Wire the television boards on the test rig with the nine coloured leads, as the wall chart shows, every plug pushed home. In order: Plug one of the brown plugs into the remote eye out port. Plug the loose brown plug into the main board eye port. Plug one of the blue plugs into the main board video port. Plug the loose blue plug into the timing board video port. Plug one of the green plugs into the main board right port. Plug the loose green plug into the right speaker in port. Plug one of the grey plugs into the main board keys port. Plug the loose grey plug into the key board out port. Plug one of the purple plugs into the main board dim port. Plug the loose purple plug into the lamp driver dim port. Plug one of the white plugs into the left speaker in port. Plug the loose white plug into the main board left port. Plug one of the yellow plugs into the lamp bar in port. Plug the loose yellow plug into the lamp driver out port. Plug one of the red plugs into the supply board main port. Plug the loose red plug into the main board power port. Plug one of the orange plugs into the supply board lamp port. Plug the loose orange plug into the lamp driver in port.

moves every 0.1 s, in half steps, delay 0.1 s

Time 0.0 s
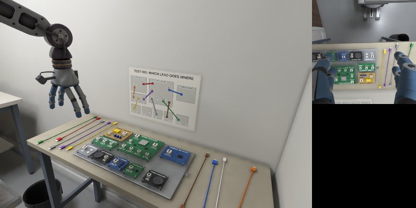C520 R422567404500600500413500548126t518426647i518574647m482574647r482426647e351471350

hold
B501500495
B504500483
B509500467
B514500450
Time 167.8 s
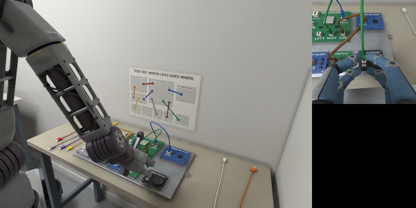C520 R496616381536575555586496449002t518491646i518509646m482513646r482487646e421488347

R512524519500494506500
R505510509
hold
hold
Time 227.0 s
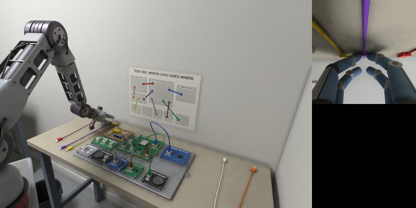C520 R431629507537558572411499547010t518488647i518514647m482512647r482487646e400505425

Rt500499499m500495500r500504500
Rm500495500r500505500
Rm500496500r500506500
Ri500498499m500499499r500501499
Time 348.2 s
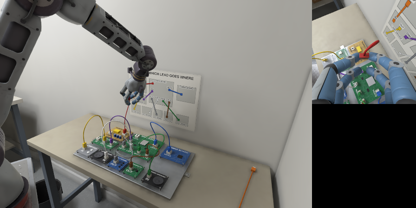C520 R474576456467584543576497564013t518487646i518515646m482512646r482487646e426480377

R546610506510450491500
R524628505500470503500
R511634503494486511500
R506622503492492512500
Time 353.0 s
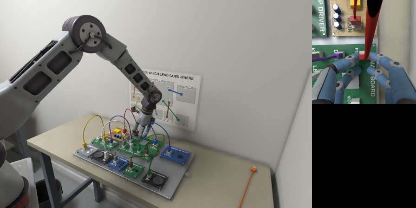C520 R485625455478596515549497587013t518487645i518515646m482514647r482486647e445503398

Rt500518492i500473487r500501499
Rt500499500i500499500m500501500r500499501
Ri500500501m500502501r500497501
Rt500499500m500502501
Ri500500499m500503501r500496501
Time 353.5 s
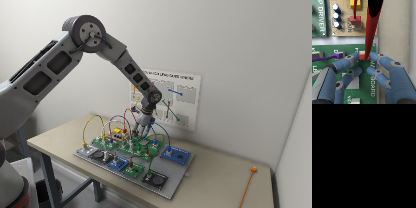C520 R485625455478596515549497587017t518485645i518518647m482514647r482488647e445503398

Rt500499500i500500499m500503500
Rt500495500i500503499m500508500r500491501
Rt500491501i500506500m500513500r500485501
Ri500506500m500513500r500484501
Rt500497500i500503500m500510499r500485500
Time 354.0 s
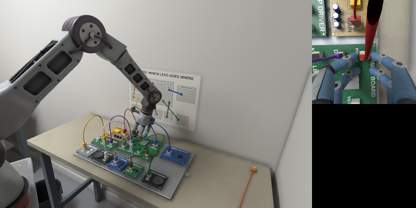C520 R485626455478596515549497587027t518478646i518522646m482521647r482482646e445503398

Rr500488500
Rt500501500i500499500m500499499
R503492497m500496500r500493501
R507474496m500495501r500495502
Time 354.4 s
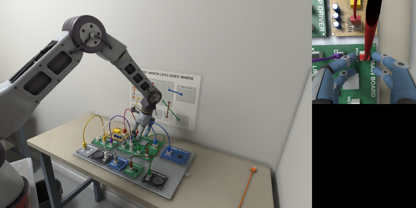C520 R485626455478596515549498587031t518477646i518524646m482527646r482473645e445503398

R516446491r500498502
R520422487r500504500
R529396481500500497500r500507500
R536372477499498490500r500507499
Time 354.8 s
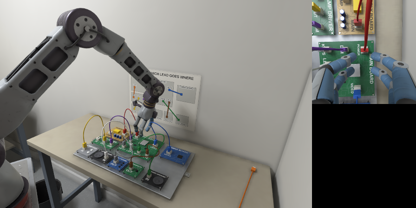C520 R488614453478596515549497587030t518477646i518523646m482523647r482471647e443499395

R549360474498494472500
R564362469498488448500
R582390462494484432500
R605428455489482423500r500501500
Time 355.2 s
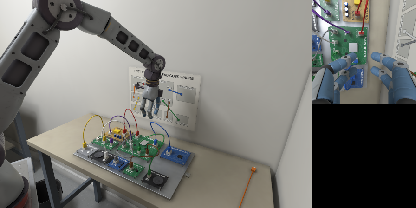C520 R500587448502599514542487590030t518477646i518523646m482523647r482476646e434487385

R621470451485484424500
R622494450483484429500
R619508452484482438500
R615512454488478449500
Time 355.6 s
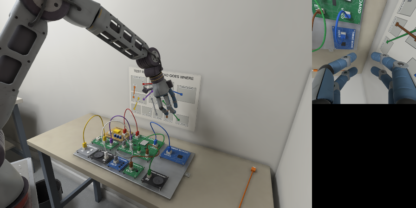C520 R525580438548588508523479595030t518477646i518523646m482523647r482477646e428482380

R615516454492476456500
R622518450497472465500
R631522447500466470500
R640522442501462475500
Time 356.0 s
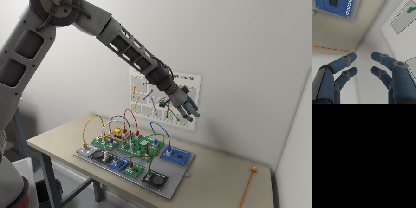C520 R549582428568572515500480598030t518477646i518523646m482523647r482477646e436486378

R637522442501462477500
R628520444501464477500
R621516448500466476500
R622516450498466472500
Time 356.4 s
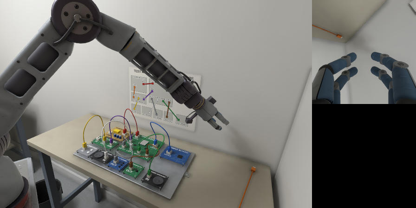C520 R575585418573560533472482594030t518477646i518523646m482523647r482477646e452495371

R624520448498464469500
R621540451495460474500
R609562456494458481500
R588592465492460491500
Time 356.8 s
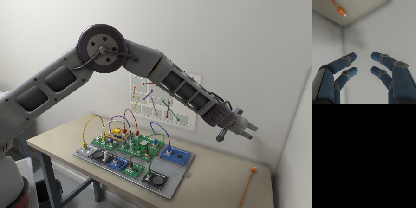C520 R599590409572548550447492584030t518477646i518523646m482523647r482477646e470511363

R565608473490466498500
R543606482490476501500
R527588488490482501500
R516564494493488501500
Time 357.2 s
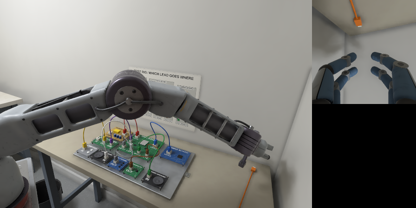C520 R611609404561551561430498571030t518477646i518523646m482523647r482477646e485537357

R511546498496492501500
R506524500
hold
hold
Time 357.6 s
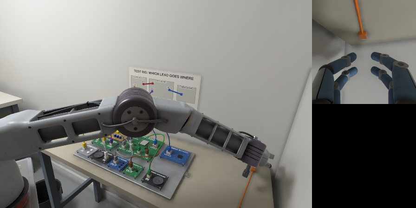C520 R612617404557553562426500568030t518477646i518523646m482523647r482477646e489549356

hold
R500500500
R500506500499498501500t500502500i500498500m500498500r500502500
R500516497497494503500t500505499i500492498m500491497r500508498
R499528496496490504500t500500501i500500501m500499500r500501500
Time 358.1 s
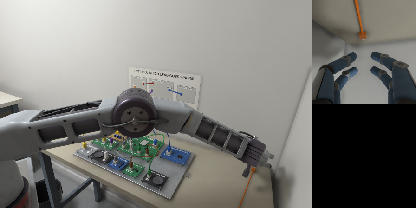C520 R612618404557554563426500567028t518478646i518522646m482522647r482478646e489549356

R497532494496488504500t500502499i500496499m500495499r500504499
R497536494496488504500t500499501i500502501m500503501r500498501
R497538494497492503500
R499536496499494501500r500498501
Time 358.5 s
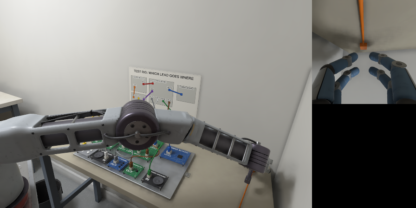C520 R612625403550557565421500561024t518480646i518519646m482519646r482481646e490557355

R499524499
R501514499
hold
hold
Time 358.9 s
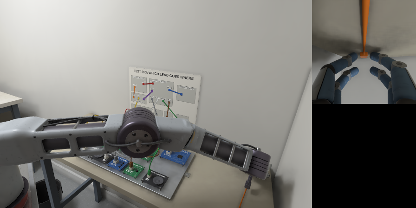C520 R612629402549557566420500560025t518480647i518520646m482521646r482480647e491563354

Rt500499500
hold
Rt500502500i500499500m500499500r500501500
R500502503t500505500i500496500m500496500r500505500
R501502504t500506500i500492500m500492500r500508500
Rt500505500i500490500m500490500r500505500
R503502503t500505500i500495500m500495500r500505500
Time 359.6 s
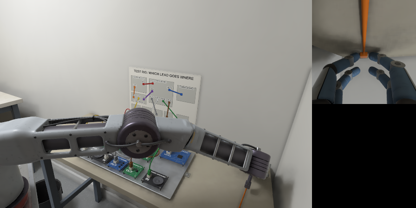C520 R612629403549558566420500560016t518484647i518516647m482516646r482484647e491563354

Rt500503500i500498500m500496500r500504500
R501504501t500514494i500482492m500484492r500518492
R500504500t500526485i500464478m500467479r500534478
Rt500530481i500457470m500463473r500538472
